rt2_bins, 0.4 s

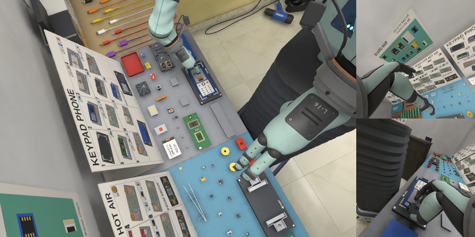R 237 -356 25, -41 13 -90, 34 94 -2, 4, tips 15 27 90, 15 52 92, 6 36 62. L 471 -29 463, 0 0 -100, -100 0 0, 81, tips 13 10 103, 18 -89 104, 3 -90 105. Base. Camera 614 -52 799, -23 -25 -94, -71 70 -1

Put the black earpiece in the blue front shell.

0 133 134 131 128 128 119 228 128 126 128 128 130 128 128 128 128 128 128 128 128 128 128 0 128 128 128 128 128 128 128 128 128 128 128 128
